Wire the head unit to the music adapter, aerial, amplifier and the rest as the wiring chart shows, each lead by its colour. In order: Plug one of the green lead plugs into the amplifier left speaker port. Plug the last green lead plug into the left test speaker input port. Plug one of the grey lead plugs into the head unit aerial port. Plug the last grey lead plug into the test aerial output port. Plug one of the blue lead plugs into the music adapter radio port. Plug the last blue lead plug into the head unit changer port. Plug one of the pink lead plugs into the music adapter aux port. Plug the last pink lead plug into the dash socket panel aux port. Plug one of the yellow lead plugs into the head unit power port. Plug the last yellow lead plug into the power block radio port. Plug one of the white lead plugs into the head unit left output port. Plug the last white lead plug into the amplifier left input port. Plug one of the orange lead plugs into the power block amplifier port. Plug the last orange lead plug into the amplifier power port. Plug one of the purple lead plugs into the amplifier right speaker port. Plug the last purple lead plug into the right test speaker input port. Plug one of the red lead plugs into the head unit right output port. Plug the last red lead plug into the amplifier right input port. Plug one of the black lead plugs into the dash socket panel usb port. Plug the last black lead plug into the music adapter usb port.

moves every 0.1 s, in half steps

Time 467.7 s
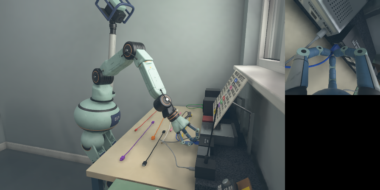C512 R561612475560576477497473404011t500485632i510506631m488507632e488498533

R494494502m498501500
R487484506i501501500
R477472508500498500500
R464456512500492500500i498499499
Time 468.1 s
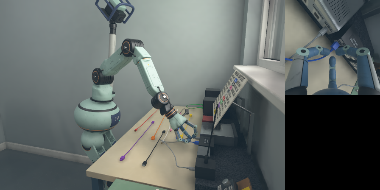C512 R557608476561576478499473404016t500484633i514509633m486508632e486494534

R458450523501480502500
R467460548499462503500t500501500
R482472570498448504500
R497486579499442506500
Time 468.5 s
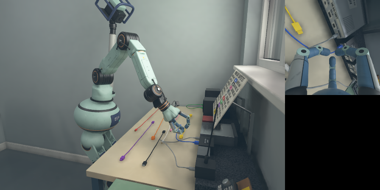C512 R551599488563577495528471408015t500485633i513508632m486508632e480485537

R505494580501440504500
R509498578501440504500
R510500577498438504500
R510502577498438504500
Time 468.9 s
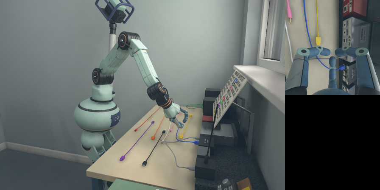C512 R553599506557579522566471430015t500485633i513508632m486508632e481484538

R510502577498440504500
R510504577497440502500
R512510576497442502500
R513520580497442502500
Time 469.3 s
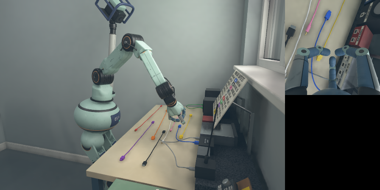C512 R554600521544581540588471462015t500485633i513508632m486508632e486487541

R513528578498442501500
R511536567498450501500
R509540557498462501500
R504538543500480500500
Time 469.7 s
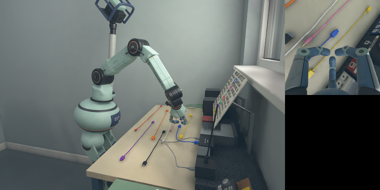C512 R556609538525582552596472499015t500485633i513508632m486508632e494493544

R503532529500494500500
R502518513
hold
R500500500
hold
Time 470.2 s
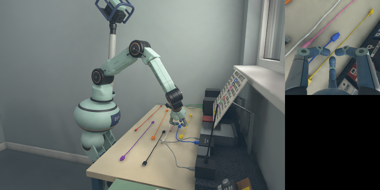C512 R556612541524582552596472500015t500485633i513508632m486508632e496496545

R501504504
R502514521
R502522535
R502526542
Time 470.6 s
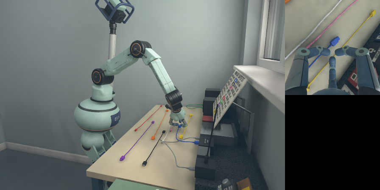C512 R556615546524582552596472500015t500485633i513508632m486508632e497496546

R501526538499502498500
R501524523
R502520511
R503516505
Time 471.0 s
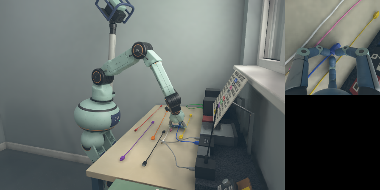C512 R557620551525582551596471499015t500485633i513508632m486508632e500498548

R501512502t500505500i496497500m504498500
R500508500
Rt500505500i496498500m504498500
R502508499t500501499i499499499m501500500
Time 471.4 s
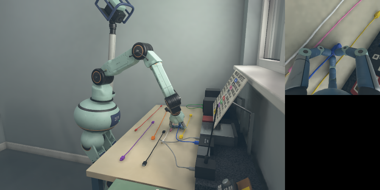C512 R556621551526582551596471499010t500488634i512508633m489507633e500499548

Rt500503497i496497497m504498497
Rt500504497i494496496m504497496
Rm505497497
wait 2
R500492500
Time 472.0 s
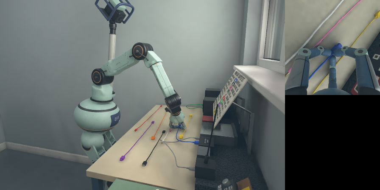C512 R556621551525582551596471499008t500488633i511506631m490506632e500499548

R500474500
R499456498502502499500t500503498i497498499m503497497
R498444494502508499500m503497498
R496436486502524499500i499500501
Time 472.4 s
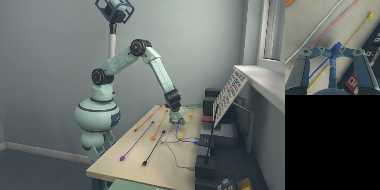C512 R556613550527582551596471496002t500490632i507504629m492506632e497493549

R495434474503542501500t500503499i499500500
R490450456504550499500
R490470442504552499500t500504498i498499499m504496497
R490484435504552499500t500505497i497498498m505496496
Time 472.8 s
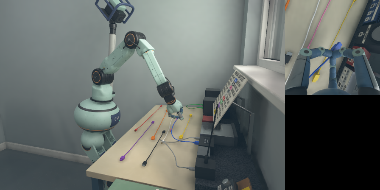C512 R555602541544580540588471462002t500490632i506504630m492506632e489482550

R490492435504554499500m506495495
R491498439503554498500t500506497i496497498m507495495
R491500439502552496500t500506496i495497497m508494494
R491502439502552496500t500507496
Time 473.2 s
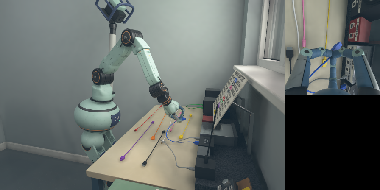C512 R554601528556579524569472433001t500491632i506503630m492506632e484479547

R491502439503554498500i494497496m508493493
R492504438502554496500
R494510437502554496500i494496496m509493493
R502518438501552497500
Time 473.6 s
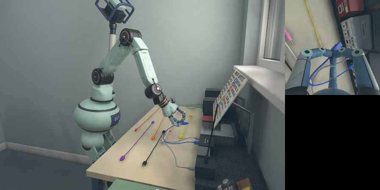C512 R552602512564577499531473409001t500491633i505503630m492506632e483479546

R513524441501550497500
R528526455501544497500
R538528470499532498500
R538524482499518498500
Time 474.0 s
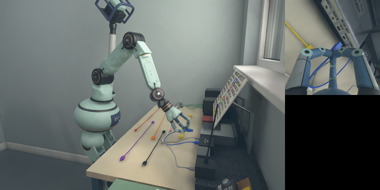C512 R556607502562576481503474404001t500491633i505503630m492506633e488485545

R533518488
R520510494i495497497m508494494
Rt500505497i496498498m506495495
R500500500497500499500
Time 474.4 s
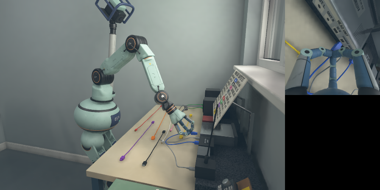C512 R562610500561576478498474404001t500491633i505503631m492506633e491489545

hold
Rt500506496
hold
R506500501
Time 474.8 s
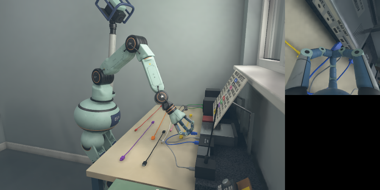C512 R562610499561576477497472404001t500491633i505503631m492506633e491489545

R510500501499502503500
R512500499499504506500
R512500497498504504500
R511500498498504504500
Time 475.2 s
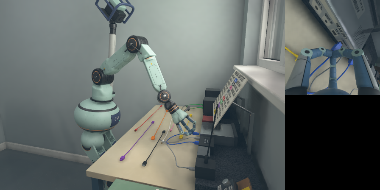C512 R564611499559577475496472404001t500491633i505503631m492506633e492489546

R509502496
R506504494
R503506493
R503506493
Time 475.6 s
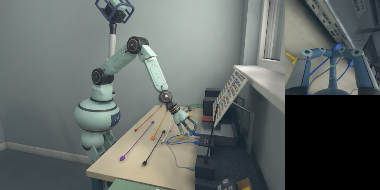C512 R565611498558577474496471404001t500491633i505503631m492506633e493490546

R502506496
R502506496
R502504496
R501504494
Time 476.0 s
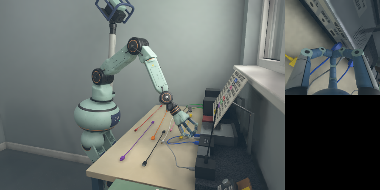C512 R566613497558577474496471404001t500491633i505503631m492506633e494492545

R504502495
R509500496i495497497m508494494
R512500497t500507495i494496496m509493493
R515498497t500508495
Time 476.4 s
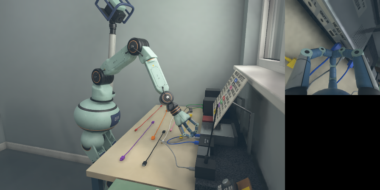C512 R567613497557578474496471404001t500491633i505503630m492506633e494492545

R517496496
R518498495
R520500494
R522502493
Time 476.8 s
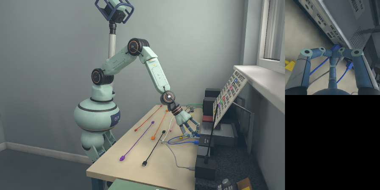C512 R568612496557578474495471404001t500491633i505503630m491506633e494493545

R522502493
R524502493
R503502498500500500500
R503502501
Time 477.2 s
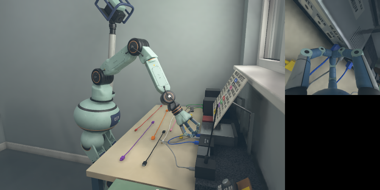C512 R568612496557578474496471404001t500491633i505503630m492505633e494493545

R504504499500500500500
hold
hold
hold
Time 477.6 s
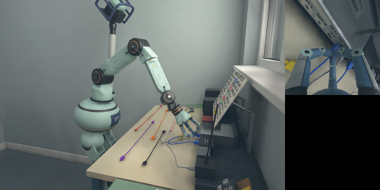C512 R568612496557578474495471404001t500491633i505503630m492506633e494493545

R512502497
R517502496
R511502498499500498500t500505496i498499498m507496495
R503502501t500499498i504502500m500499497
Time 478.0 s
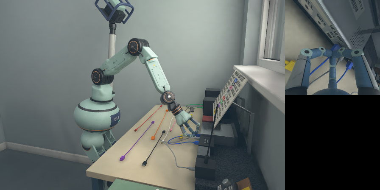C512 R568612496558577474495471404001t500491633i505503630m492506633e494493545

R501502502t500494499i508505502m496502499
Rt500494500i509505503m495502500
R497498502t500495501i508505504m495502501
R495496503i507503503m495502501
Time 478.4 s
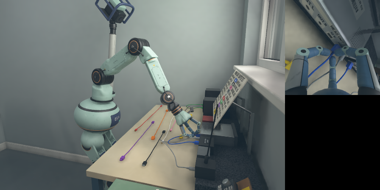C512 R568612496558577474495471405014t500485632i513508632m487507632e494493545

R489486505i503501501
R483476507503502501500
R471464510504508499500i499499500m501500500
R461458517506514494500i498499500
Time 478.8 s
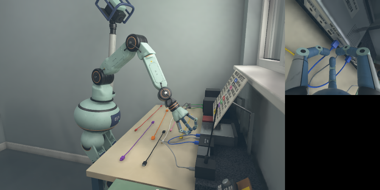C512 R564607498557578473493472404018t500484633i515508633m485509633e491487547

R462460525509524489500t500501500m502499500
R469470533512532485500
R474482541511534483500
R480490547508534487500
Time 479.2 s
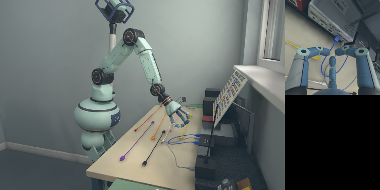C512 R556600506558573465466483407015t500485633i513507633m487508633e487478553

R485496546505534489500
R488498547503532491500
R488500547501532494500
R487500545499532498500
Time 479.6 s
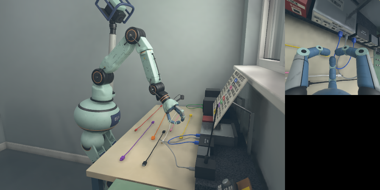C512 R553599516552571452444487418014t500485633i513507633m487508633e489476562

R488500544496532501500
R491500544496532501500
R489502545495534503500
R489504545496534505500
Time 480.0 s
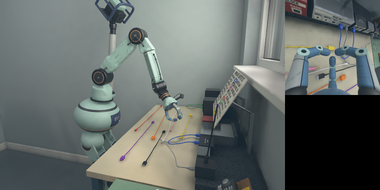C512 R550599525538569439426483435014t500485633i513507633m487508633e493475572

R489506545497536507500
R491508544500538507500
R491510544503540508500
R491512544507542510500
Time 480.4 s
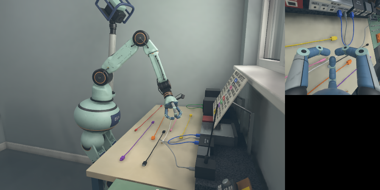C512 R547601535515571431412479458014t500485633i513507633m487508633e498478581

R491516544511546509500
R491522544516548509500
R492528542521550510500
R489534538524546511500
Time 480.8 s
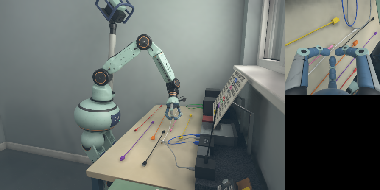C512 R544605543490578438404476486014t500485633i513507633m487508633e503484584

R492536534517526508500
R493534526507508507500
R496520515503500505500
hold
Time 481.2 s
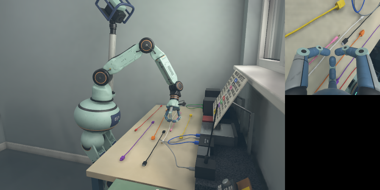C512 R542612550479582446404471494014t500485633i513507633m487508633e507489585

R500500500
hold
R501502497
R498512482
R495522467500502500500
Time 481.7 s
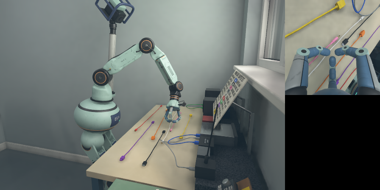C512 R542613548479582447404471494014t500485633i513507633m487508633e507490584

R495526463500504500500
R495526463
R495524474
R497520488
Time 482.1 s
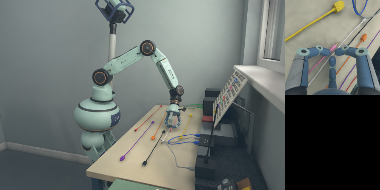C512 R541619541477582447404471496014t500485633i513507633m487508633e509494580

R498518497
R499514498t500505500i495497500m504497500
hold
R502506499t500505500i495497500m503497501
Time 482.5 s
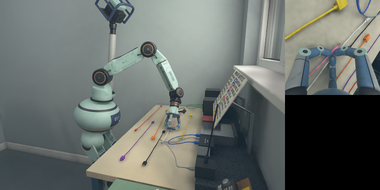C512 R541621540478582447404471496007t500489633i510506633m490506632e510496579

R502506499t500505500i495497500m503497501
Rt500501499i497498498m501498499
R499508498t500504497i493496496m505496497
Rt500505496i493496495
Ri493496496
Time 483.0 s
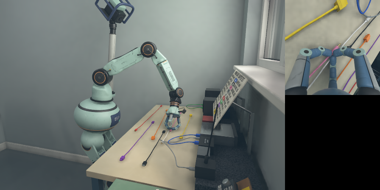C512 R541622540478582447404471496005t500490633i509505632m491507632e510496579

Ri493496496m506495496
R501504497t500506496i493496496
R499490498m507494495
R499472498t500507496i494496497m507494495
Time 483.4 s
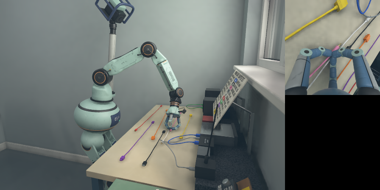C512 R541622540478582447404471496001t500490633i505503630m492507632e510495579

R501448497t500506496i496498497m506494495
R499436491
R501430468i496497497
R502432441
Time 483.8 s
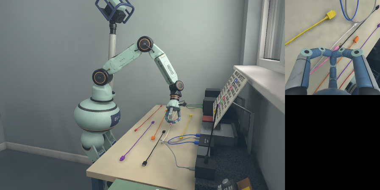C512 R541608537478582447404471496001t500490633i505503630m492507633e504486578

R502454410
R506476386
R505492374498500501500
R505498374i495497497m507494495
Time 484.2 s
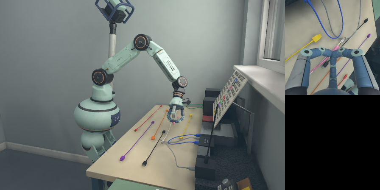C512 R542601514477582447404471496001t500490633i505503630m492507633e501486567

R500500373t500507495i494497496m508493493
R494502375497498499500t500508494i493496495m509493492
R488504383497490499500
R485504397497480499500
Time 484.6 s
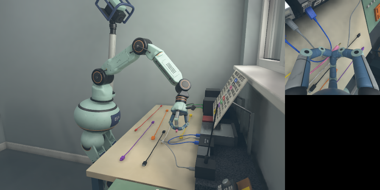C512 R542601490478582447405471495001t500490633i505503631m492507633e499492554

R484502425496462501500
R487500451494446499500
R487502463494440499500
R490504466496440501500
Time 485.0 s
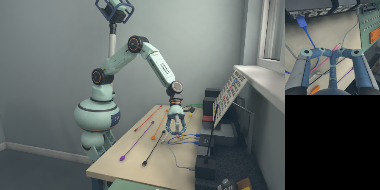C512 R539602473499580440413470462001t500491633i505503631m492507633e493488548

R493504468497444499500
R494504473497450499500
R495504477497458499500
R497506481499466498500
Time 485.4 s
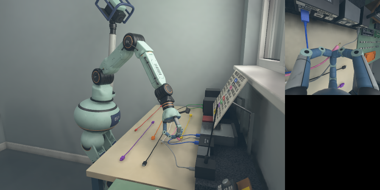C512 R538603467521579442433469433001t500491633i505503631m492507633e487486543

R500504486499472498500
R501504487499478498500t500506496i496497497m506494495
R502502489500482500500
R501502490500484500500
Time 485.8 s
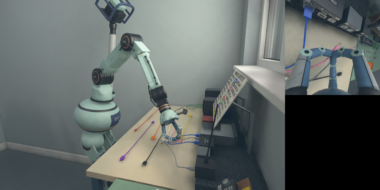C512 R538604464531578446445469422001t500490633i505503631m492507633e484486539

R502502492499486498500
R503502493499488498500
R503502493497488499500
R504502495498488501500
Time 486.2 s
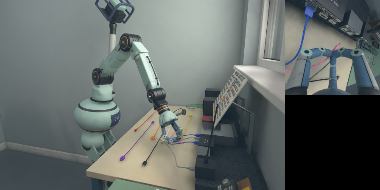C512 R539604463537578449453468418001t500490633i505503631m492507633e483487537

R504502495500488500500
R504504495500488500500
R504506495499486498500
R504506495499484498500
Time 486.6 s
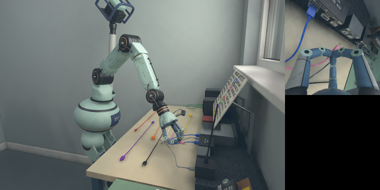C512 R540605462542577452461468414001t500490633i505503631m492507633e482488535

R508508494499480498500
R512510497499474498500
R516514499499466498500
R521516503499460498500
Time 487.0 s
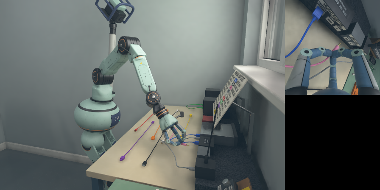C512 R543607461551576461478468408001t500490633i505503631m492507633e481492531

R526518507499464498500
R525520509499470498500
R517512508500482500500
hold
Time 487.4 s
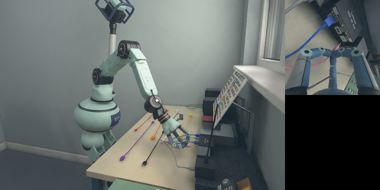C512 R548611463559576473498468405001t500490633i505503631m492506633e481497528

hold
hold
R503500498
R508500497
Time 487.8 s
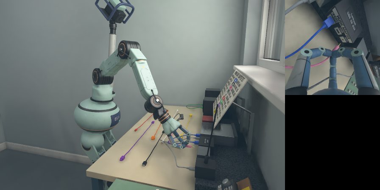C512 R548611463559576473498468405001t500490633i505503631m492506633e481497528

R509502496
R509502496499500498500
R509502496
R511500495
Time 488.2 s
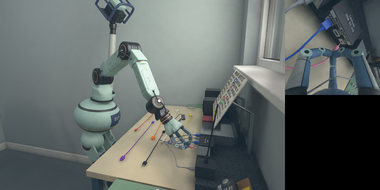C512 R550611462560576473498467406001t500490633i505503631m492506633e482498528

R509502496500498500500
R507504496
R504504495
R502504496
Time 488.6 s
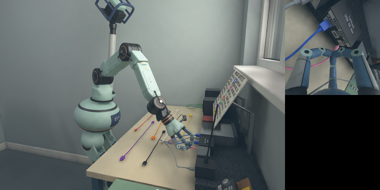C512 R552612461560576473499467406001t500490633i505503631m492506633e483500527

R502504496
R502504496
R502502496
R502502496
